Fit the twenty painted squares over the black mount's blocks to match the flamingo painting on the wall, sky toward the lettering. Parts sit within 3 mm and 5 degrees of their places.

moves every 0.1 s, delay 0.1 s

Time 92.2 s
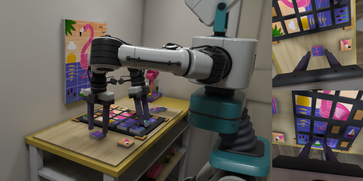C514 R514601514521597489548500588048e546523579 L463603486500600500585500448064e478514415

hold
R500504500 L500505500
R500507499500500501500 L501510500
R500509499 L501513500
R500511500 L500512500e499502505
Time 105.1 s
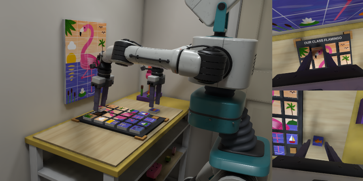C514 R531601578500600500553500585064e596518613 L456599547488599507548500588048e489519473

R500508500 L498509499
hold
hold
hold
R500504500 L498503499
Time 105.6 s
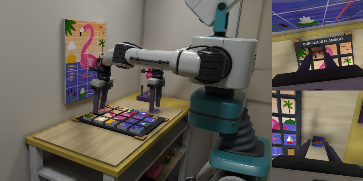C514 R531603578500600500553500584064e595519613 L455601547488599507548499588048e489521472

R500509500499501499500 L498506498
R500513500 L499509499499500501500
R499512500500500500500 L500510499
R500508500 L500508499
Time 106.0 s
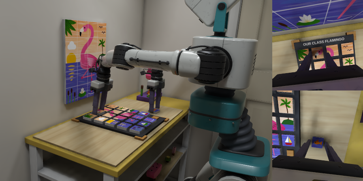C514 R531607578501600499554500584064e594521612 L455603546487599507548500588048e489522473

hold
hold
R499500501500500500482 L500508499500500499510
L500508498500500499507
